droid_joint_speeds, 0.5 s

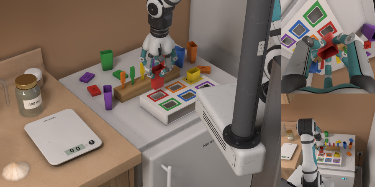R joints -29 23 119 -4 33 10, 476 225 149, 9 1 -100, 92 38 8, 28, tips 0 -22 146, 29 -10 146, 13 18 146, -13 18 146, -28 -10 146. Torso joints 769. Base. Camera -811 638 1001, 79 -22 -57, -27 -96 -1

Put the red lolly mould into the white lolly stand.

[-0.01, 0.05, 0.02, -0.01, -0.07, 0.01, 0.92, 0.000, 0.000, 0.000, -0.002, -0.001, 0.000, 0.002, 0.000, 0.000, -0.002, -0.002, 0.000, 0.000, 0.000, 0.000, 0.000, 0.000, 0.000, 0.000]
